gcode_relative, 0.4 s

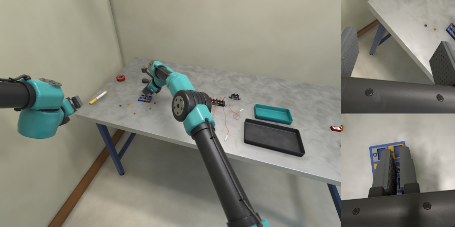R 896 -9 47, 30 65 -69, 91 -42 0, 9. L 579 293 247, 88 10 -47, 21 -96 18, 94. Camera 51 -14 655, 71 -13 -69, -17 -98 0

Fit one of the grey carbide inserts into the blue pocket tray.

T1 G91 G1 X0.7 Y2.6 Z-12.2 A0.0 B0.0 C0.0 S7.3
T2 G91 G1 X0.1 Y0.0 Z0.0
